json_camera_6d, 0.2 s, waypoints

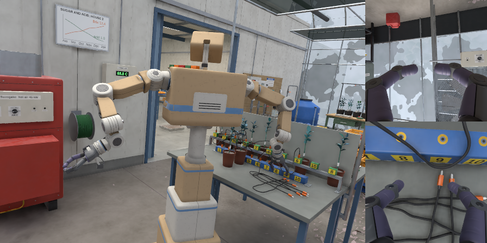R 657 337 1618, 29 82 49, 66 20 -73, 76, tips 0 -46 146, 0 46 147. L -485 194 970, -80 51 -33, 48 20 -85, 25, tips 0 21 130, 0 -20 131. Base. Camera 625, 9 -98 -18
{"right": {"position": [0.657, 0.337, 1.618], "rotation": [0.692, -0.533, 0.486, 0.660, 0.196, -0.725], "gripper": 0.076, "thumb": [0.000, -0.046, 0.146], "index": [0.000, 0.046, 0.147]}, "left": {"position": [-0.485, 0.194, 0.970], "rotation": [0.363, 0.838, 0.407, 0.485, 0.203, -0.851], "gripper": 0.025, "thumb": [0.000, 0.021, 0.130], "index": [0.000, -0.020, 0.131]}, "base": [0.000, 0.000, 0.000]}

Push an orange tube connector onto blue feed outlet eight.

{"right": {"position": [0.657, 0.338, 1.619], "rotation": [0.695, -0.534, 0.483, 0.658, 0.200, -0.726], "gripper": 0.075, "thumb": [0.000, -0.047, 0.146], "index": [0.000, 0.046, 0.147]}, "left": {"position": [-0.485, 0.194, 0.970], "rotation": [0.363, 0.838, 0.407, 0.485, 0.203, -0.851], "gripper": 0.025, "thumb": [0.000, 0.021, 0.131], "index": [0.000, -0.021, 0.131]}, "base": [0.000, 0.000, 0.000]}
